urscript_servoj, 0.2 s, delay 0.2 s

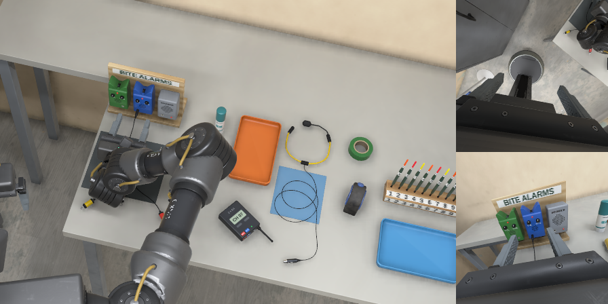R joints 89 32 -130 106 -26 -93 -24, 656 -311 94, 92 -36 -14, -36 -93 0, 59. L joints 140 1 -85 111 -72 47 -150, 317 -18 375, 0 0 -100, 0 -100 0, 110. Torso joints 685. Camera -370 -240 1686, 49 -16 -86, -17 -98 8
servoj([1.5455, 0.5586, -2.2615, 1.8461, -0.4595, -1.6303, -0.4273]) # right
rq_move(117) # right
servoj([2.4373, 0.0239, -1.4881, 1.9409, -1.2564, 0.8277, -2.6170]) # left
rq_move(0) # left
set_torso([0.685])

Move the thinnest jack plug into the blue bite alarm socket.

servoj([1.5230, 0.6737, -2.1101, 2.0273, -0.4602, -1.7336, -0.5868]) # right
rq_move(118) # right
servoj([2.4372, 0.0245, -1.4889, 1.9410, -1.2566, 0.8274, -2.6181]) # left
